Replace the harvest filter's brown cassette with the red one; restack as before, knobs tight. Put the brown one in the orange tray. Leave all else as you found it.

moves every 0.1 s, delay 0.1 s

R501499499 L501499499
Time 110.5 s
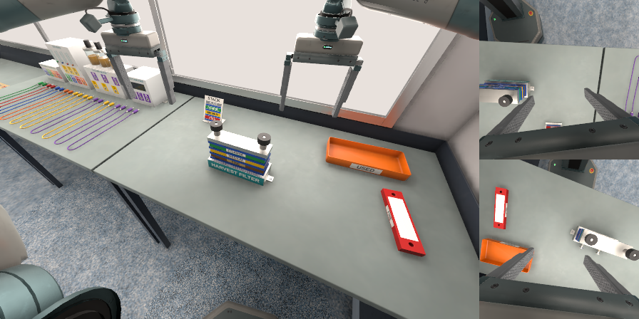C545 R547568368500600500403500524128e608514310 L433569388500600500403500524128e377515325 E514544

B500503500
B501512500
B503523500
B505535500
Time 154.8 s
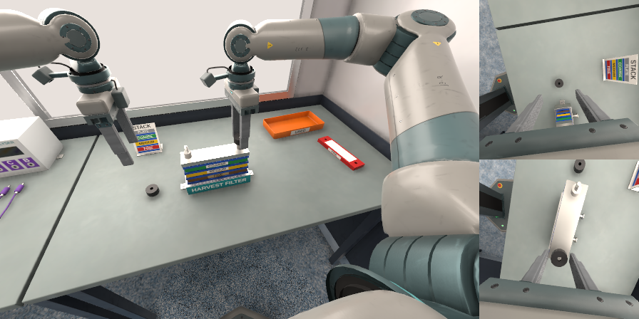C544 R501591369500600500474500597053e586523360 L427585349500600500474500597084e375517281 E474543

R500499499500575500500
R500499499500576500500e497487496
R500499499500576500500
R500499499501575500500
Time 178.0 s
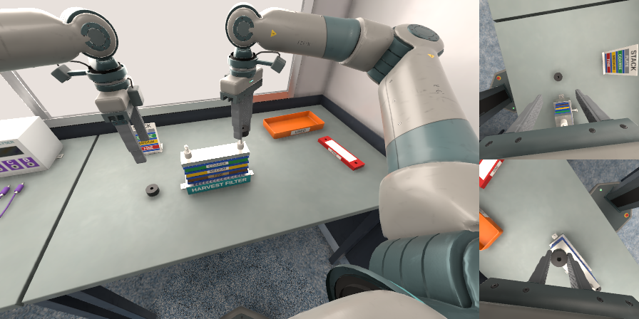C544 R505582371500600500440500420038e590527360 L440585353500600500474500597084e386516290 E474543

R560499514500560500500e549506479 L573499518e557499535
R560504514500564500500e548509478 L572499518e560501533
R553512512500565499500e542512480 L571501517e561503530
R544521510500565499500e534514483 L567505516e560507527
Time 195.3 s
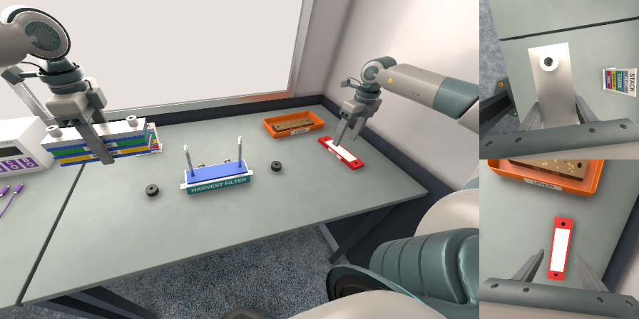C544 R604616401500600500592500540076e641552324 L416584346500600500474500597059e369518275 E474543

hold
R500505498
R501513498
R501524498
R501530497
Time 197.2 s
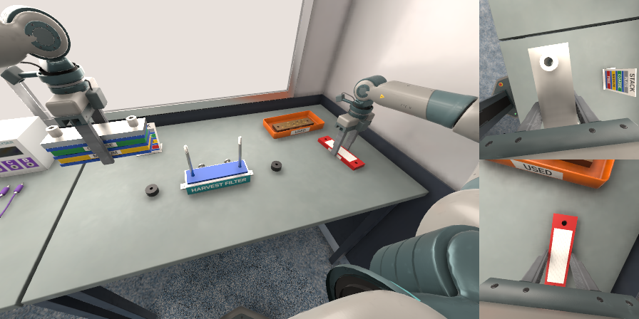C544 R605629401500600500591500541053e641553324 L416584346500600500474500597059e369518275 E474543

R499474498
R498453498
R494437497500498500500
R479434492500492500500e492487509
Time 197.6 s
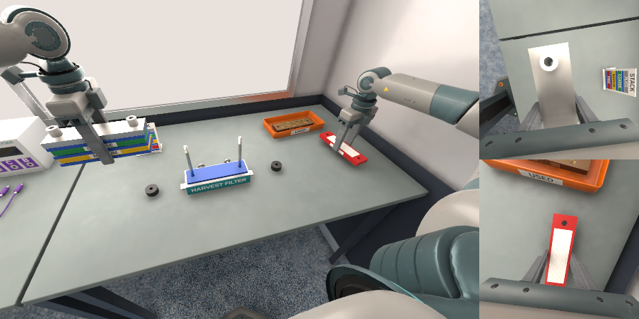C544 R604621401500600500591500541053e641553323 L416584346500600500474500597059e369518275 E474543

R461440487500485500500e489484514
R444451481500479500500e486483518
R434460478500475500500e482483522
R429466477500473500500e479483525
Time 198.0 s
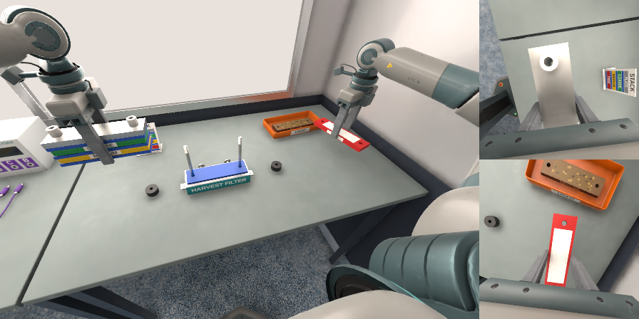C544 R589601397500600501581500558053e638548327 L416584346500600500474500597059e369518275 E474543

R427469476499472500500e475479527
R427470475499472500500
R426470475499471501500
R426470475500471501500
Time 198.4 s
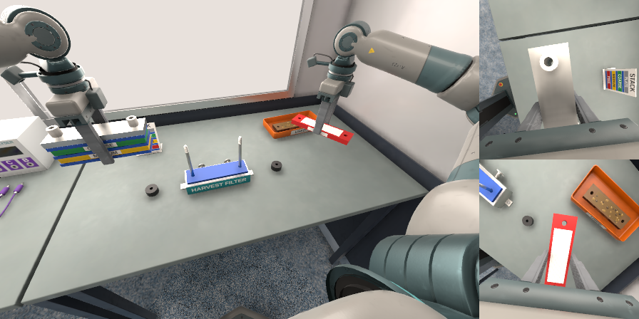C544 R566591389501600500559500581053e630540336 L416583346499600500474500597059e369518275 E474543

R426470475500471501500
R426471475500472501500
R425472475500472501500e451472532
R424477475500474500500e447473532
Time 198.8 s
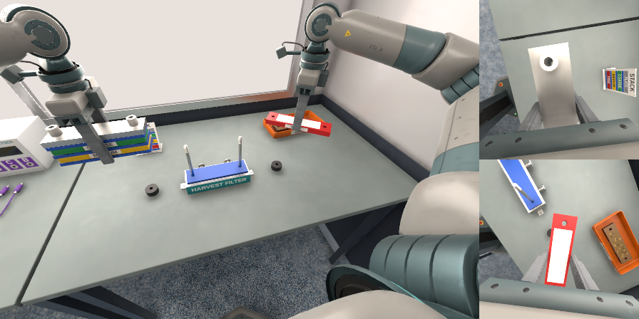C544 R545583383500600500534500594053e621535343 L416583346499600500474500597059e369518275 E474543

R423482475500475500500e442474531
R423490474500478500500e440478529
R423496474500479501500
R422499474499480501500
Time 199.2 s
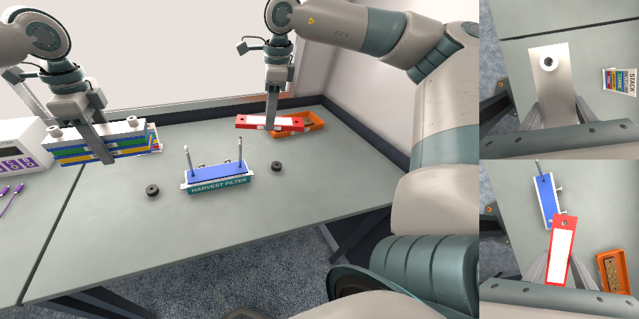C544 R520579375501600500507500600053e603526353 L416584346499600500474500597059e369518275 E474543

R422500474499480501500
R423501475500481501500e429490520
R428501476500483501500e431491515
R443504480500486501500
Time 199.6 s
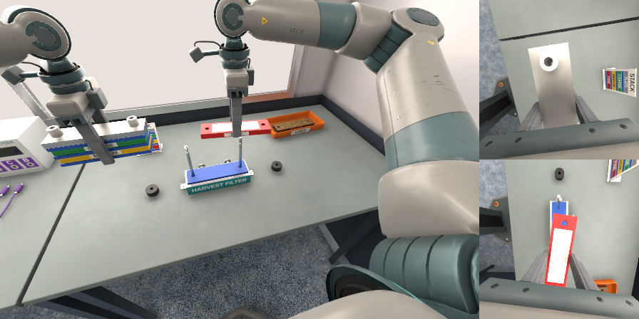C544 R492580367500600500482500598053e576521362 L416584346500600500474500597059e369518275 E474543

R461506485500490501500
R480505491
hold
R499500498
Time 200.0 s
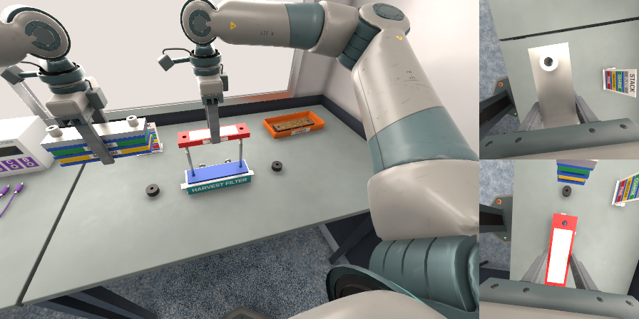C544 R482581363500600499474500597053e568521363 L416584346500600500474500597059e370518275 E474543

hold
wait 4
R502498498
hold
hold
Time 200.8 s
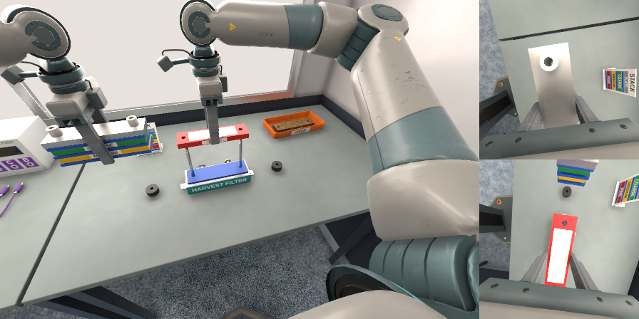C544 R482582363500600499474500596053e567521363 L416584346500600500474500597059e369518275 E474543

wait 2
R501500499
R501501499
R501503499
R501504499
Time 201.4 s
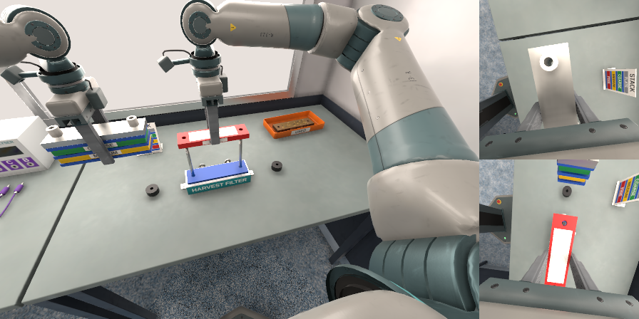C544 R482582363500600499474500597053e567521363 L416584346500600500474500597059e369518275 E474543

R500505499
R500505498
R500505498
R501505498
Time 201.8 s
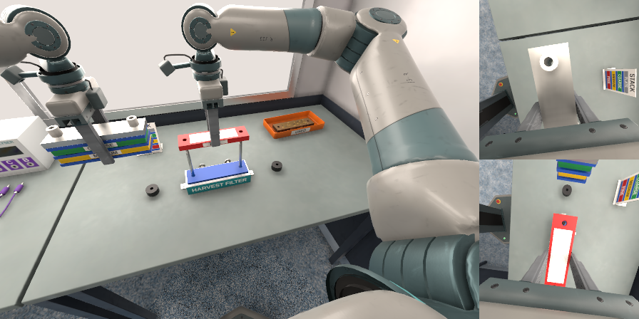C544 R482584364500600499474501597053e567522364 L416584346500600500474500597059e369518275 E474543

R501505498
R501504498
hold
R501501499
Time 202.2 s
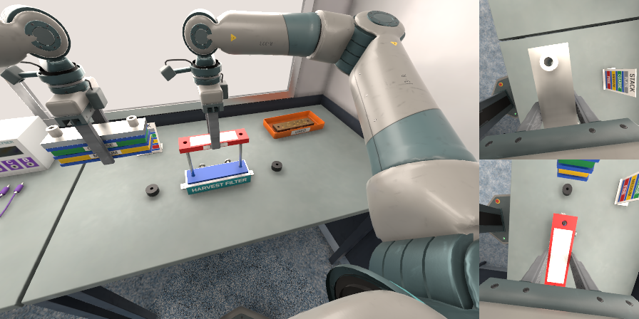C544 R482586363500600499474500596053e567524364 L416584346500600500474500597059e369518275 E474543

hold
hold
hold
hold
